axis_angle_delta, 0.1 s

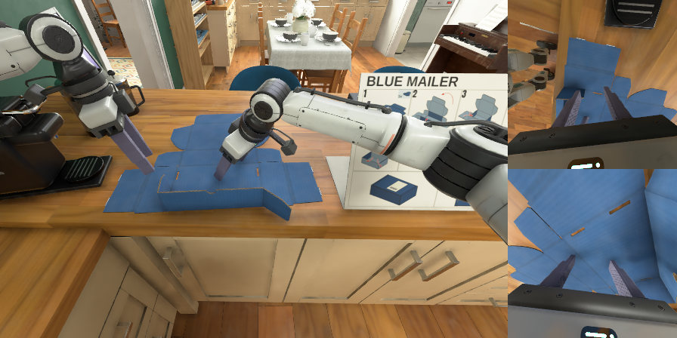R 572 65 19, 27 37 -89, -81 59 0, 84. L 520 257 88, 3 -18 -98, 92 39 -4, 56. Base. Head 0 45. Camera 148 0 427, 71 0 -71, 0 -100 0

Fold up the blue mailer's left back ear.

right position: -0.4 -0.6 -2.4; rotation: -0.79 0.59 0.17 2.6; gripper: 8.4
left position: 0.8 0.5 -0.8; rotation: 0.09 0.17 0.98 8.9
base: 0.0 0.0 0.0
